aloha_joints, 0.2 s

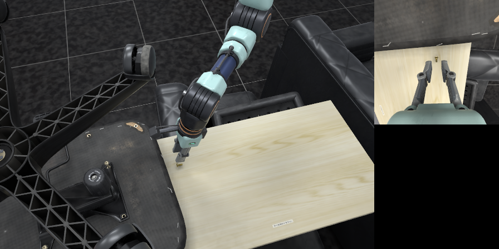R joints -62 5 88 -10 -83 -134, 232 344 81, 23 6 -97, 28 -96 1, 22. Torso joints 395. Base. Camera 213 749 852, 0 -55 -84, -100 1 0
[-1.076, 0.090, 1.535, -0.178, -1.456, -2.346, 0.23, 0.395, 0.000, 0.000, 0.000]

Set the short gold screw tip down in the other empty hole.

[-1.075, 0.108, 1.496, -0.153, -1.464, -2.335, 0.23, 0.395, 0.000, 0.000, 0.000]
